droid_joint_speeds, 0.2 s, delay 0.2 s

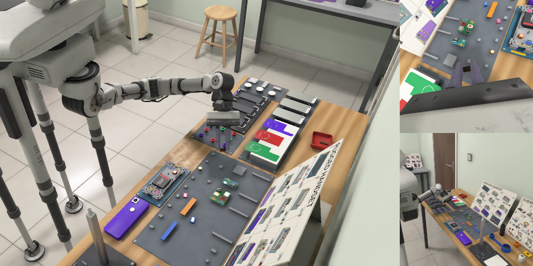R joints -84 65 69 111 76 84 41, 691 112 69, 29 -65 -71, -91 -41 0, 19. Torso joints 492. Base. Camera 918 -726 870, -26 71 -65, 93 37 3

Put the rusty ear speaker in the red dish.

[0.16, 0.11, -0.04, -0.38, 0.43, -0.35, -0.49, 1.00, -0.003, 0.000, 0.000, 0.00]
